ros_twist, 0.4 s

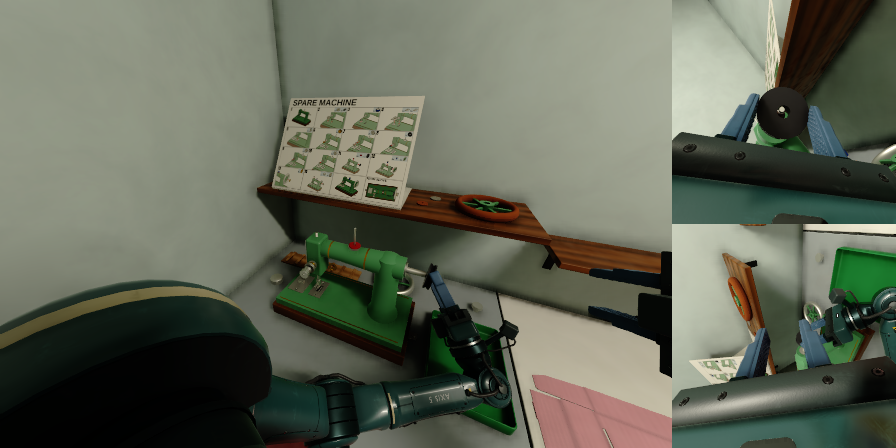R 476 -32 1154, 72 48 -50, -41 -29 -86, 37. L 534 180 1011, 34 74 57, 66 24 -71, 58. Base. Head 44 27. Camera 95 64 1359, 64 62 -46, 70 -72 0

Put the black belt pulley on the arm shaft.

right_twist: {linear: {x: 0.000, y: 0.000, z: 0.000}, angular: {x: 0.00, y: 0.00, z: 0.00}}
right_gripper: {position: 0.037}
left_twist: {linear: {x: -0.001, y: -0.001, z: 0.003}, angular: {x: 0.00, y: 0.00, z: 0.00}}
left_gripper: {position: 0.049}
cmd_vel: {linear: {x: 0.000, y: 0.000}, angular: {z: 0.000}}
head: {pan: 0.00, tilt: 0.00}
